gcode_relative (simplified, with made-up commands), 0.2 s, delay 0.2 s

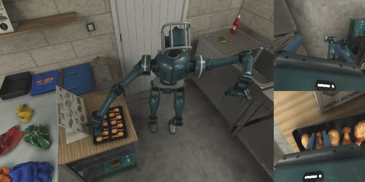R 558 -567 841, 6 -20 -98, -95 -32 0, 23. L 351 411 1099, 0 0 -100, 0 -100 0, 110. Base. Camera 1118 -125 1998, -67 -12 -73, -11 99 -6

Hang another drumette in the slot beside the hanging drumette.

T1 G91 G1 X-3.2 Y7.5 Z30.8 A0.0 B0.0 C0.0 S19.2
